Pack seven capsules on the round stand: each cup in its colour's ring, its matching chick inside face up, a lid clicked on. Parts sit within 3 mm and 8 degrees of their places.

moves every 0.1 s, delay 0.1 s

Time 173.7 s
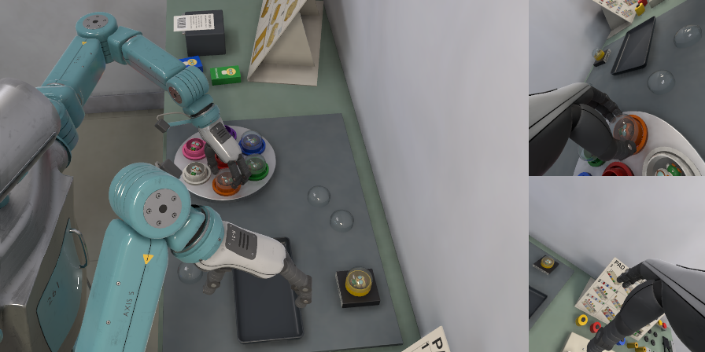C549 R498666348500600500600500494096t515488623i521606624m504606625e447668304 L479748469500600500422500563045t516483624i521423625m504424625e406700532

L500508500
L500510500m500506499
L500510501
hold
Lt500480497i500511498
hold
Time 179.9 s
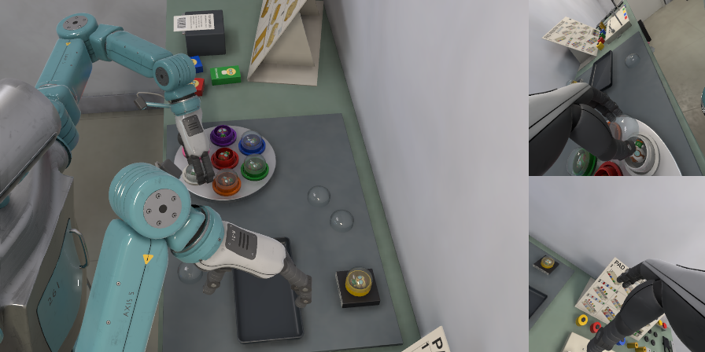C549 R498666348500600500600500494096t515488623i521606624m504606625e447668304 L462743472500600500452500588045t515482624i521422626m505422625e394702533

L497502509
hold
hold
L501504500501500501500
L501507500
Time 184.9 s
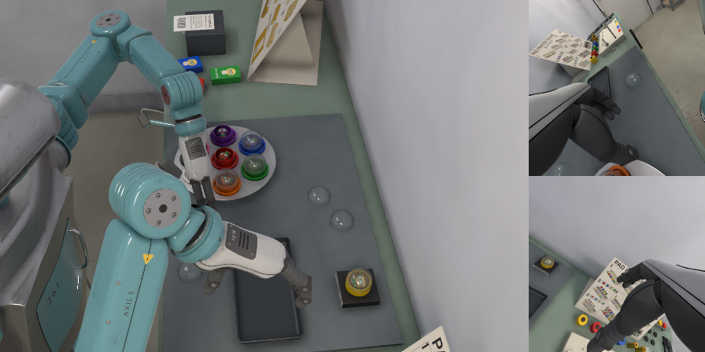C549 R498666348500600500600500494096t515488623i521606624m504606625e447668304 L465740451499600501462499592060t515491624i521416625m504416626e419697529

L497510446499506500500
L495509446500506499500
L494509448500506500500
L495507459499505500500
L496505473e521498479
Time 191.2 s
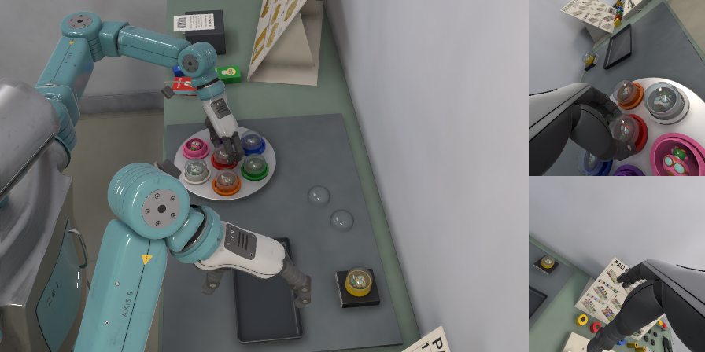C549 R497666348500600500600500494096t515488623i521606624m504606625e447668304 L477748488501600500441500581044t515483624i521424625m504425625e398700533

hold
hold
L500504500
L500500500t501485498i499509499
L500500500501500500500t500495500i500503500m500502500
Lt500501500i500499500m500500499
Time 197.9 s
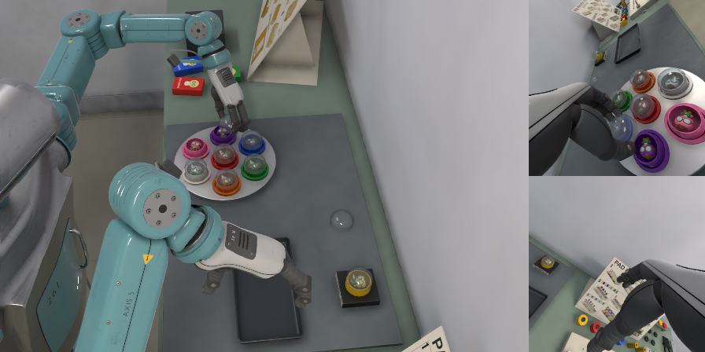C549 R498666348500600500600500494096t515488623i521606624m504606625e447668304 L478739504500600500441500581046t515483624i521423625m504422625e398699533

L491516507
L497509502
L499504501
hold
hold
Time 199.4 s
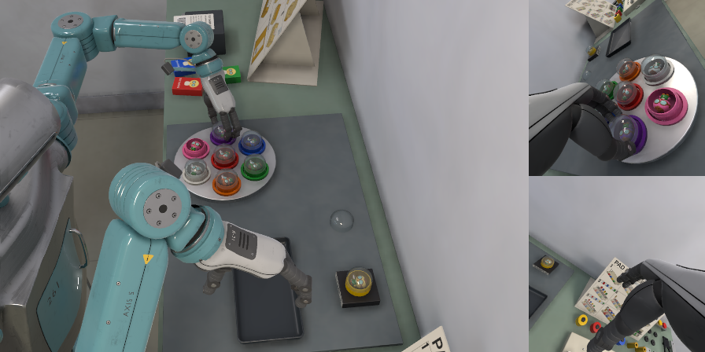C549 R498666348500600500600500494096t515488623i521606624m504606625e447668304 L474747507500600500441499581046t515483624i521423625m504422625e392700533

hold
L500501500t501488498i500507499m500503499
L500502500t501482497i500511499m501506499
L500504500t501481496i500512498
L500506500i499513498m500507498
L500508500499500500500
L500510500t501481497m500506499
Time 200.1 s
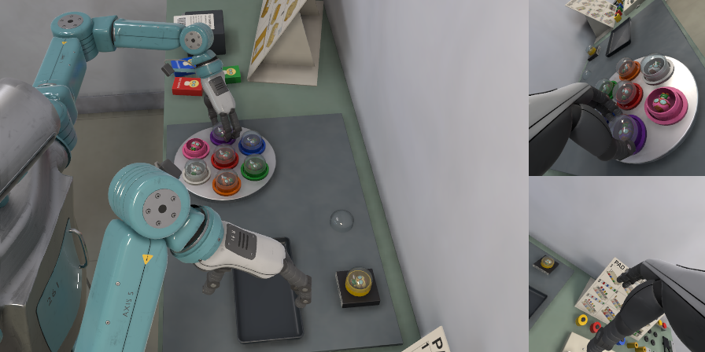C549 R498666348500600500600500494096t515488623i521606624m504606625e447668304 L475748507500600500441500581044t515482624i522423625m504423625e392700533

L499510501
hold
hold
L500504500
L500500500501500501500t501485498i500509499m500504500
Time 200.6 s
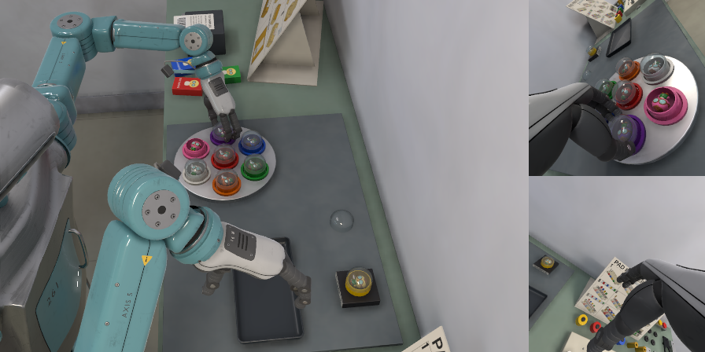C549 R497666348500600500600500494096t515488623i521606624m504606625e447668304 L474749507501600499441501581044t515483624i521424625m504423625e392700533

L501500499t500495500i500503500m500502500
L501500499500500500500t500501500i500499500m500500499
Lt500501500m500499500
L500501500t500501500i500498500m500498500
Lt500501500i500497500m500497500
Lt500503500i500496500m500496500
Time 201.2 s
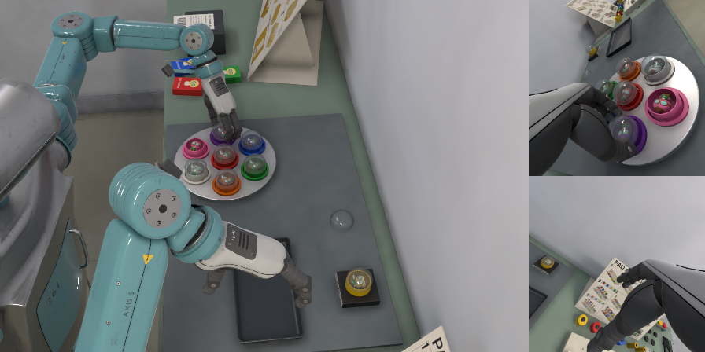C549 R498666348500600500600500494096t515488623i521606624m504606625e447668304 L475748507500600500441500580048t514485624i521422625m503422625e392700533

Lt500503500m500498500
Lm500499500
Lm500499500
L500499500m501499500
L500495500t501500500
L500490500i500499500
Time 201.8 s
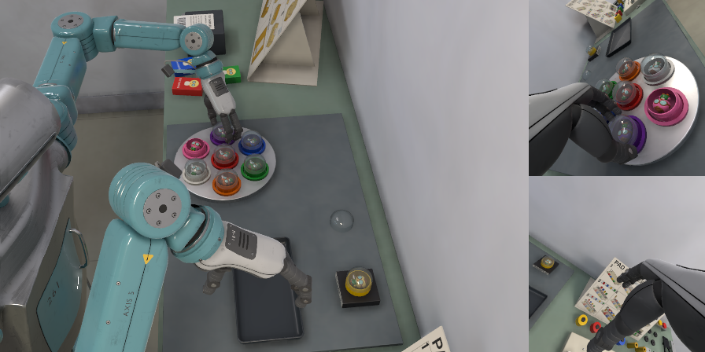C549 R498666348500600500600500494096t515488623i521606624m504606625e447668304 L475748507500600500441500580055t514489624i521418625m504418625e392700533

L500484500
L501479499t500503500i500497500m500497501
L507481494500499500500
L515486487t500502500
L526493477500499500500m500499500
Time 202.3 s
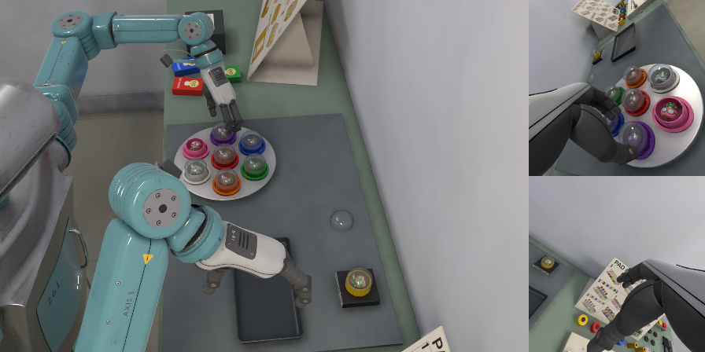C549 R498666348500600500600500494096t515488623i521606624m504606625e447668304 L476740506500600500440500580059t515490624i521416625m504416626e394700533

L535498467500498500500
L540500462500498500500
L542500461500498500500
L542500462500497500500
L542500461500497499500e544496485
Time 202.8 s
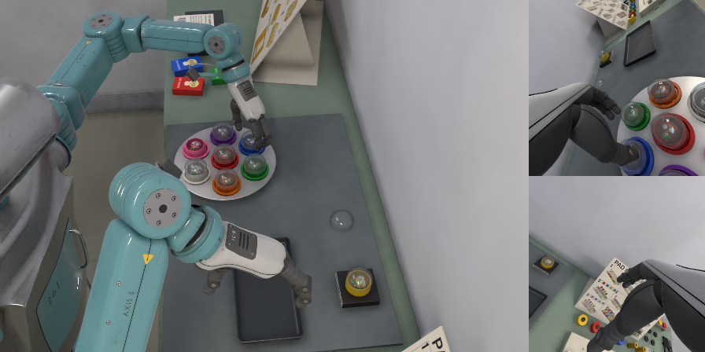C549 R498666348500600500600500494096t515488623i521606624m504606625e447668304 L494738490499600500438500578061t515491624i521415625m504415626e414699531

L541501461500498499500
L541501462500498499500
L541505462500498499500
L541508461500498499500
L542511461500497500500
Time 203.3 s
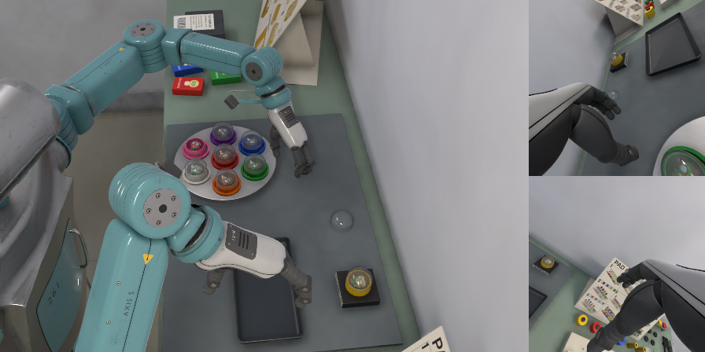C549 R498666348500600500600500494096t515488623i521606624m504606625e447668304 L516739469500600500435500576061t515491624i521415625m504415626e438698520

L542512462500497500500e539500462
L541512463500498499500e536501459
L539511465500498499500e532503457
L530510472500498499500
L520507482
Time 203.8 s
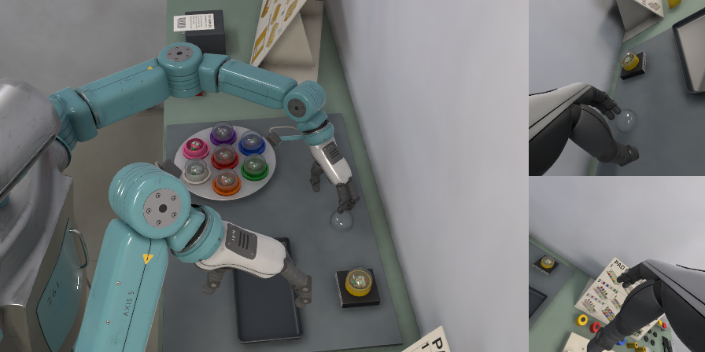C549 R498666348500600500600500494096t515488623i521606624m504606625e447668304 L537745449499600500432499573061t515491624i521415625m504415626e458699499

L510503492
hold
hold
hold
L499509501
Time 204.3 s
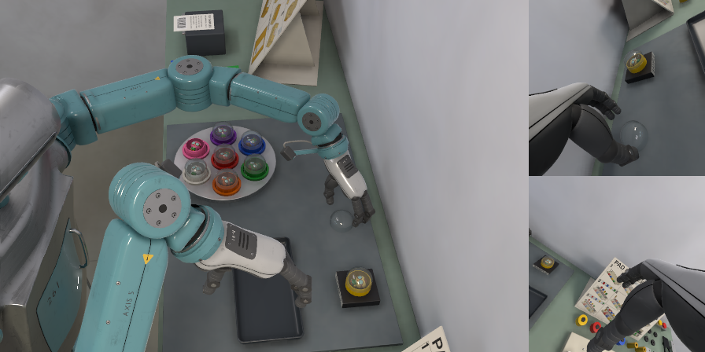C549 R498666348500600500600500494096t515488623i521606624m504606625e447668304 L543746444500600500431500572061t515491624i521415625m504415626e462700492

L499517501
L499519501
L500515500t500497500i500503500m500503500
L500510500t500492500i500509500m500509500
L500505500t500499500i500501500m500501500
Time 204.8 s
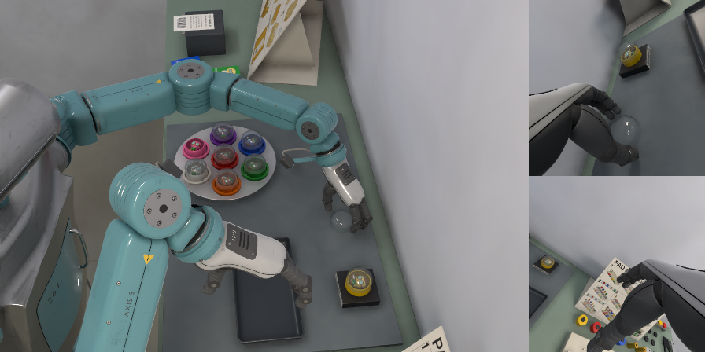C549 R498666348500600500600500494096t515488623i521606624m504606625e447668304 L542753444500600500431500572060t515491624i521416625m504416626e462703492

Lt500495500i500503500m500501500
Lt500499500i500502500m500503500
Lt500496500i500505500m500505500
Lt500496500i500505500m500506500
Lt500499500i500501500m500501500
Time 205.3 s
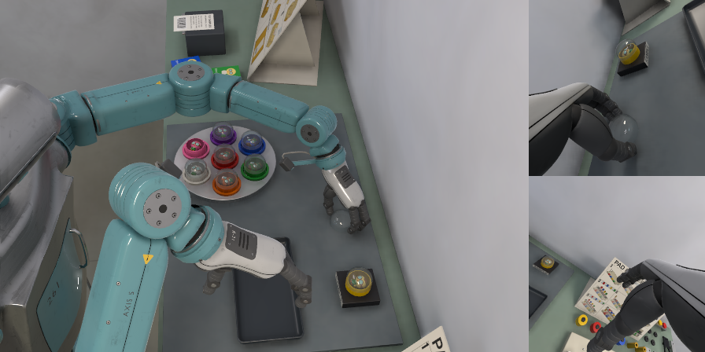C549 R498666348500600500600500494096t515488623i521606624m504606625e447668304 L542755444500600500431500572048t515485625i521422625m504422626e462704492

Lt500495499i500502499m500501499
L500499500t500493499i499503500m500501499
L500497500t500492499i499504500m500503499
L498493501
L488488508i500505499
L475485516500501500500e481489531
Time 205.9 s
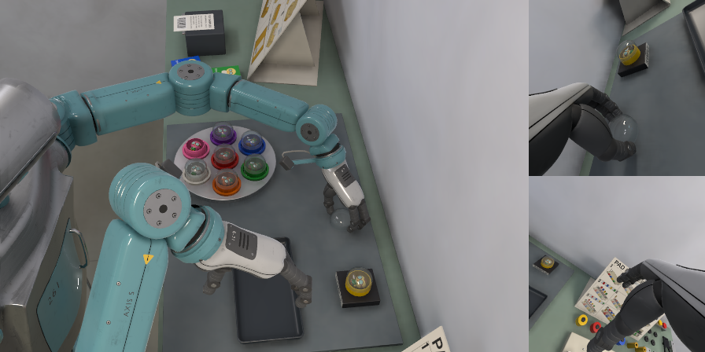C549 R498666348500600500600500494096t515488623i521606624m504606625e447668304 L542753444500600500431500572045t515484624i521423626m504423625e462703493

L463484524500502500500
L456484528500502500500
L453484529500502500500
L452484529500503501500
L452484530
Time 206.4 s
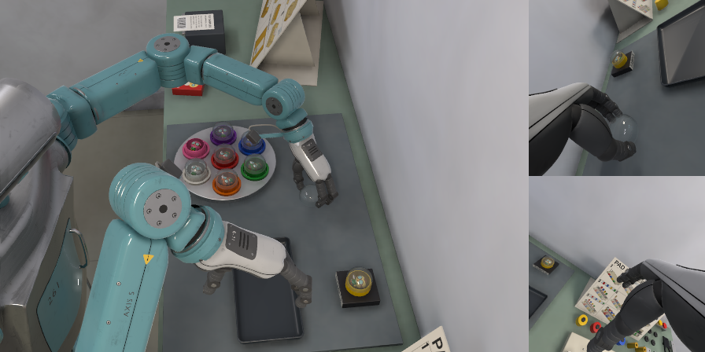C549 R498666348500600500600500494096t515488623i521606624m504606625e447668304 L523745456501600500433501574045t515484624i521424625m504424625e447699513

L452484530500502501500
L452484530499503501500
L452486530500503501500
L453490530500502501500
L453495530500502501500
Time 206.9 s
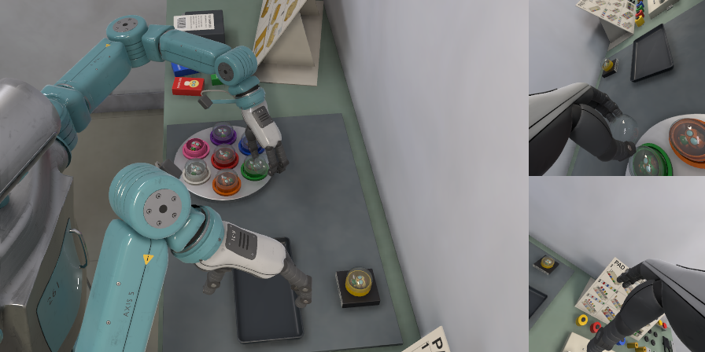C549 R498666348500600500600500494096t515488623i521606624m504606625e447668304 L498737472501600500436501577045t515484624i521424625m504424625e423698528

L452498530500503501500
L452499530
L452500530500502501500e446506504
L453502529500503501500e449509499
L460509526e455509496
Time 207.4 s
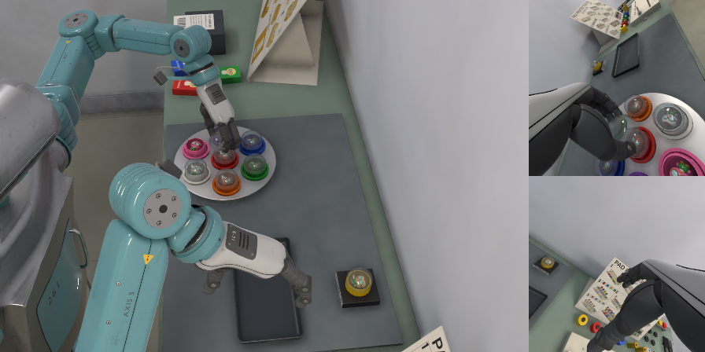C549 R498666348500600500600500494096t515488623i521606624m504606625e447668304 L473736488501600500438500579045t515484624i521424625m504424625e394700533

L468516521500502501500
L481520512
L493520504
L500513501
hold
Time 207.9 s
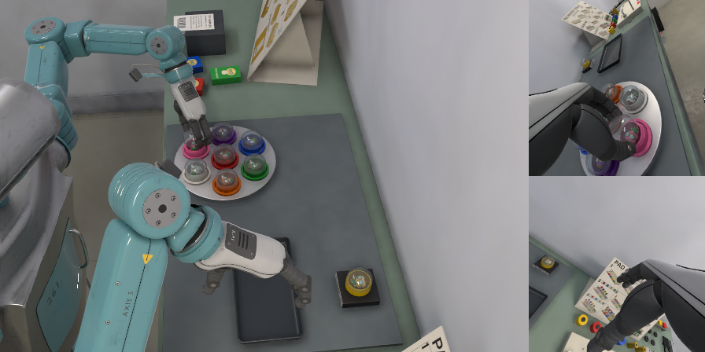C549 R498666348500600500600500494096t515488623i521606624m504606625e447668304 L459744496500600500441500581045t515484624i521424625m504424625e378703531

hold
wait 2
L500500500
L500502500
L500504499
L500505499
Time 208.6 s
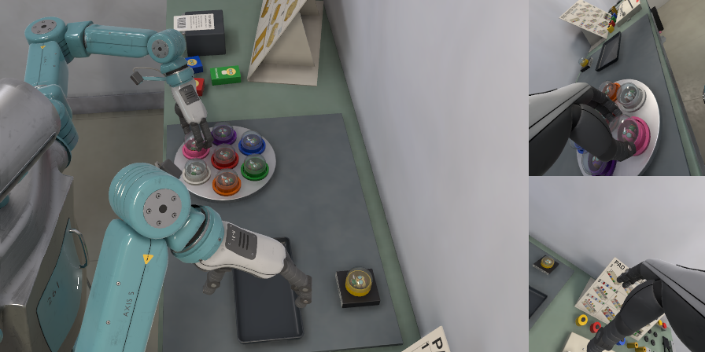C549 R498666348500600500600500494096t515488623i521606624m504606625e447668304 L459745496500600500441500581045t515484624i521424625m504424625e378703531

L499504500
L499503500
L500502500
L500502500
L500502500
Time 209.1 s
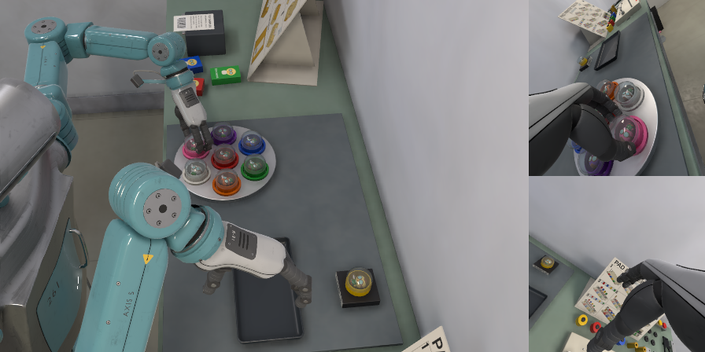C549 R498666348500600500600500494096t515488623i521606624m504606625e447668304 L459747496500600500441500581045t515484624i521424625m504424625e378702531

hold
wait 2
L500501500t501488498i500507499m500504499
L500502500t502482497i500511498m500506499
L500504500t502481497i500512498m500507499
L500506500
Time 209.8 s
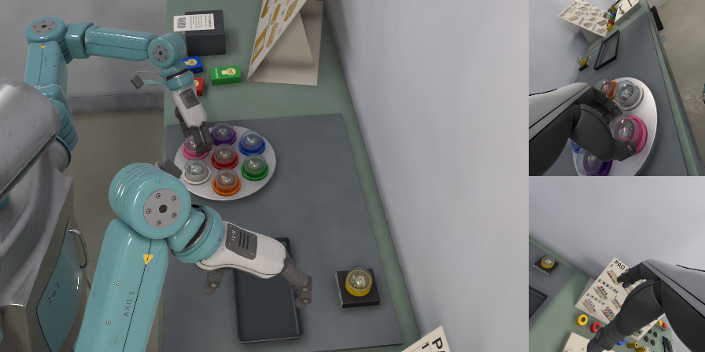C549 R498666348500600500600500494096t515488623i521606624m504606625e447668304 L459748496500600500441500581045t515483624i521424625m504424625e378702531

L500508500i499512498
L500510500500500500500t501481496
L500510501
hold
hold
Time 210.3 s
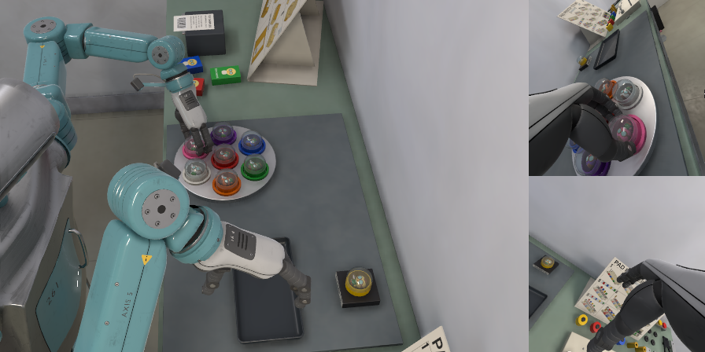C549 R497666348500600500600500494096t515488623i521606624m504606625e447668304 L459749496501600500441501581044t515484624i521425625m504425625e377702531

L500504500
L500500500501500500500t501485498i499508499m500505499
L500500500t500495500i500503500m500502500
L500500500t500501500i500499500m500499500
Lt500501500i500499500
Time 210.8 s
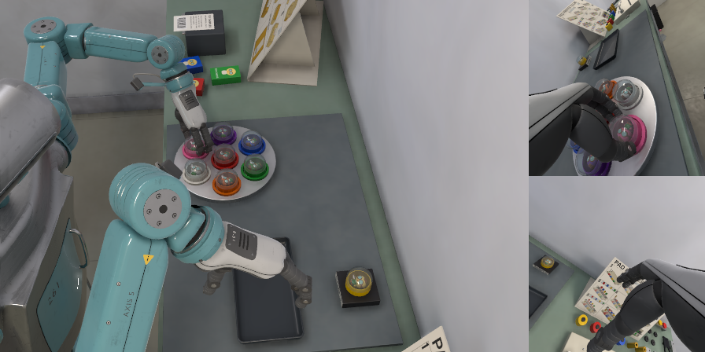C549 R498666348500600500600500494096t515488623i521606624m504606625e447668304 L459748496501600501441500581045t515484624i521424625m504424625e377702531

Lt500501500i500498500m500498500
Lt500502500i500498500m500498500
Lt500504500i500496500m500496500
Li500497500
Lt500501500i500497500m500497500
hold
L500498500
L500488500
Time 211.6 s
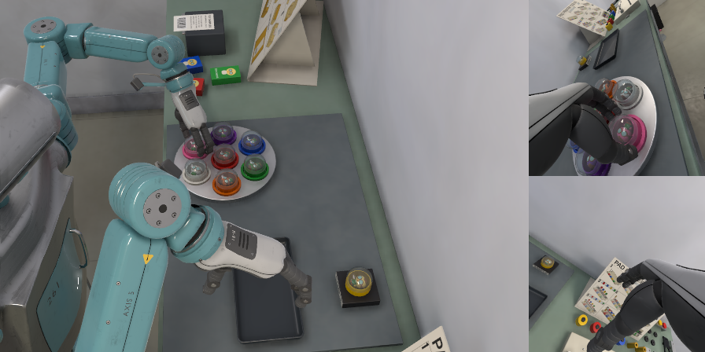C549 R498666348500600500600500494096t515488623i521606624m504606625e447668304 L459748496501600501441500581055t515489624i521419625m504419625e377702531

L499476501e503503500
L496464507
L492456515t500502500i500498500m500498500
L484459528t500503500i500496500m500496500
L479468536
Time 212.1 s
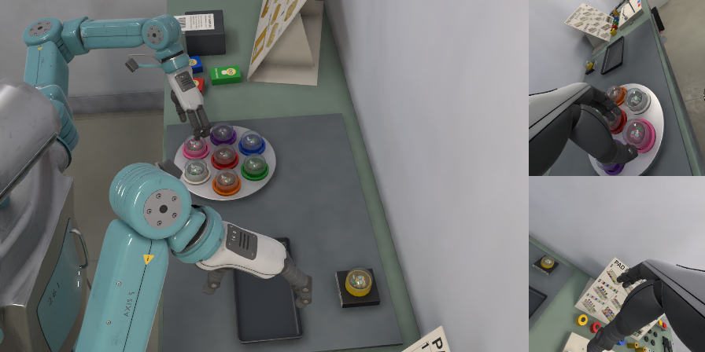C549 R498666348500600500600500494096t515488623i521606624m504606625e447668304 L457734499501600501441500581056t515489624i521418625m504418625e377703531

L482478532
L488485522
L494493511
L498498504
hold
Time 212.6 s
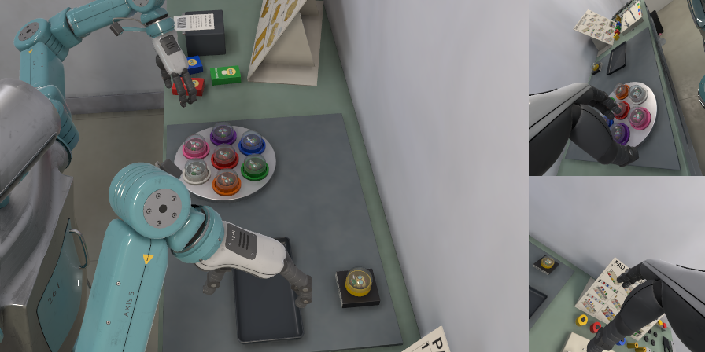C549 R498666348500600500600500494096t515488623i521606624m504606625e447668304 L450723512501600500441500581062t515491624i521415625m504415625e373703530

hold
hold
hold
hold
hold
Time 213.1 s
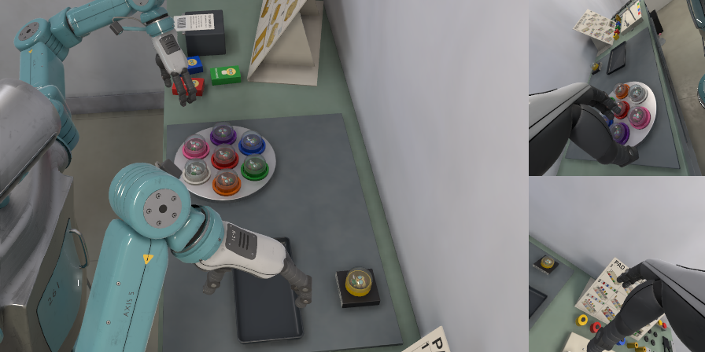C549 R498666348500600500600500494096t515488623i521606624m504606625e447668304 L450723512501600501441500581062t515491624i521415625m504415625e373703530

hold
hold
hold
hold
hold
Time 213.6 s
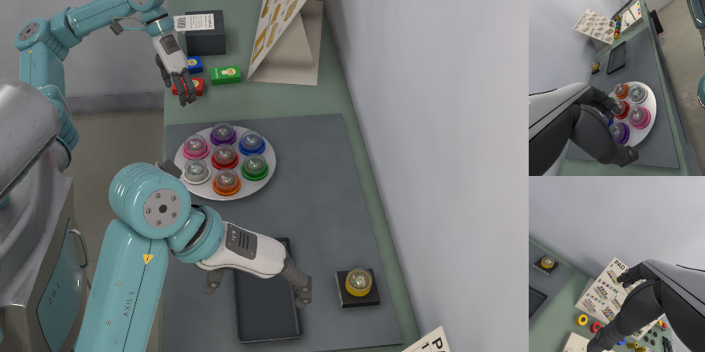C549 R498666348500600500600500494096t515488623i521606624m504606625e447668304 L450723512501600501441500581062t515491624i521415625m504415625e373703530

done
